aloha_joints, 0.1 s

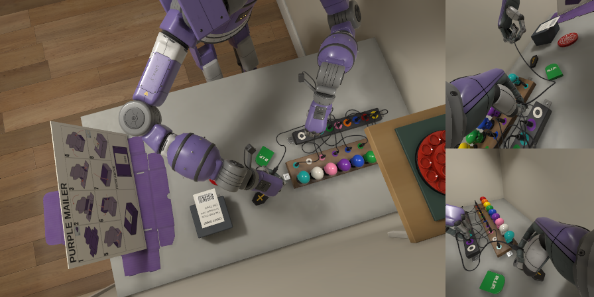R joints 66 64 -50 97 94 -53 11, 502 -229 156, -20 44 -88, 95 32 -6, 0, tips 18 36 106, 18 56 108, 7 44 64, -10 43 56. L joints 55 24 -51 113 32 -72 9, 458 -28 102, 12 -1 -99, -63 77 -8, 0, tips 13 -36 124, 16 -55 126, 6 -45 63, -10 -43 56. Torso joints 467. Base. Camera 534 -462 1181, -18 15 -97, 60 80 1
[0.967, 0.411, -0.898, 1.971, 0.554, -1.251, 0.157, 0.00, 0.013, -0.036, 0.124, 0.016, -0.055, 0.126, 0.006, -0.045, 0.063, -0.010, -0.043, 0.056, 1.149, 1.117, -0.865, 1.696, 1.639, -0.919, 0.185, 0.00, 0.018, 0.036, 0.106, 0.018, 0.056, 0.108, 0.007, 0.044, 0.064, -0.010, 0.043, 0.056, 0.467, 0.000, 0.000, 0.000]

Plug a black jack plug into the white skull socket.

[0.930, 0.415, -0.910, 1.940, 0.529, -1.212, 0.154, 0.00, 0.017, -0.054, 0.118, 0.019, -0.038, 0.119, 0.006, -0.045, 0.063, -0.010, -0.042, 0.056, 1.134, 1.129, -0.840, 1.721, 1.720, -0.928, 0.166, 0.01, 0.019, 0.044, 0.102, 0.021, 0.047, 0.103, 0.007, 0.045, 0.063, -0.010, 0.043, 0.056, 0.467, 0.000, 0.000, -0.001]
